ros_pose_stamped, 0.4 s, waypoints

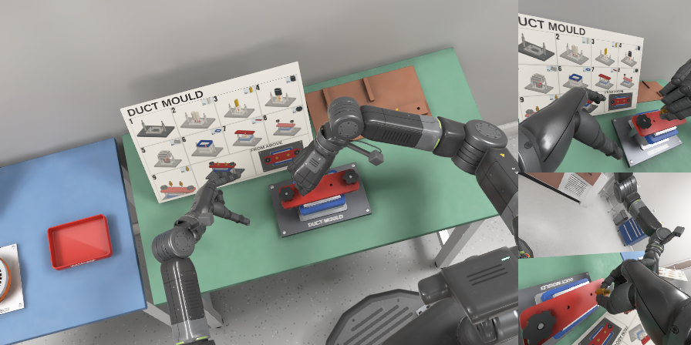R 463 17 146, 15 10 -98, -31 95 5, 3, tips 16 35 124, 15 61 125, 7 45 63, -11 43 56, -22 42 51. L 531 165 141, -26 -70 -67, -94 34 0, 96, tips 15 11 123, 24 -102 125, 6 -105 125, -10 -40 66, -21 -39 59. Base. Camera 27 275 1641, 33 -12 -94, -56 -82 -10
right_pose: {position: {x: 0.4635, y: 0.0167, z: 0.1464}, orientation: {x: -0.155, y: 0.984, z: 0.040, w: 0.083}}
right_gripper: {position: 0.0028}
right_thumb: {thumb_x: 0.0158, thumb_y: 0.0352, thumb_z: 0.1243}
right_index: {index_x: 0.0154, index_y: 0.0613, index_z: 0.1253}
right_middle: {middle_x: 0.0068, middle_y: 0.0446, middle_z: 0.0632}
right_ring: {ring_x: -0.0105, ring_y: 0.0425, ring_z: 0.0559}
right_little: {little_x: -0.0222, little_y: 0.0420, little_z: 0.0508}
left_pose: {position: {x: 0.5306, y: 0.1645, z: 0.1409}, orientation: {x: 0.524, y: -0.749, z: 0.232, w: 0.333}}
left_gripper: {position: 0.0960}
left_thumb: {thumb_x: 0.0150, thumb_y: 0.0109, thumb_z: 0.1234}
left_index: {index_x: 0.0238, index_y: -0.1024, index_z: 0.1254}
left_middle: {middle_x: 0.0060, middle_y: -0.1052, middle_z: 0.1251}
left_ring: {ring_x: -0.0098, ring_y: -0.0401, ring_z: 0.0660}
left_little: {little_x: -0.0209, little_y: -0.0389, little_z: 0.0595}
base: {forward: 0.0000, left: 0.0000, turn_left: 0.000}

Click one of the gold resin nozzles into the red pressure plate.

right_pose: {position: {x: 0.4628, y: 0.0181, z: 0.1324}, orientation: {x: -0.214, y: 0.958, z: 0.059, w: 0.182}}
right_gripper: {position: 0.0000}
right_thumb: {thumb_x: 0.0168, thumb_y: 0.0431, thumb_z: 0.1223}
right_index: {index_x: 0.0165, index_y: 0.0539, index_z: 0.1232}
right_middle: {middle_x: 0.0068, middle_y: 0.0446, middle_z: 0.0631}
right_ring: {ring_x: -0.0108, ring_y: 0.0427, ring_z: 0.0558}
right_little: {little_x: -0.0218, little_y: 0.0420, little_z: 0.0506}
left_pose: {position: {x: 0.5308, y: 0.1642, z: 0.1413}, orientation: {x: 0.524, y: -0.749, z: 0.231, w: 0.332}}
left_gripper: {position: 0.0955}
left_thumb: {thumb_x: 0.0150, thumb_y: 0.0105, thumb_z: 0.1241}
left_index: {index_x: 0.0232, index_y: -0.1038, index_z: 0.1246}
left_ring: {ring_x: -0.0098, ring_y: -0.0401, ring_z: 0.0656}
left_little: {little_x: -0.0206, little_y: -0.0389, little_z: 0.0595}
base: {forward: 0.0000, left: 0.0002, turn_left: 0.000}
